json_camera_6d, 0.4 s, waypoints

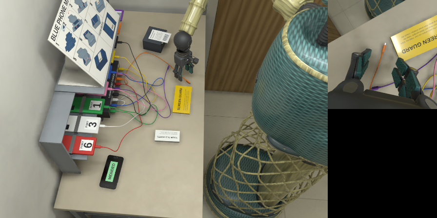R 106 -192 1694, 7 59 81, -74 57 -35, 66. Base. Camera 1396, 0 -52 -85
{"arm": {"position": [0.106, -0.192, 1.694], "rotation": [0.663, 0.576, -0.478, -0.745, 0.569, -0.348], "gripper": 0.066}, "base": [0.000, 0.000, 0.000]}

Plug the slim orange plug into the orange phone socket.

{"arm": {"position": [0.108, -0.189, 1.699], "rotation": [0.663, 0.576, -0.478, -0.745, 0.569, -0.348], "gripper": 0.028}, "base": [0.000, 0.000, 0.001]}
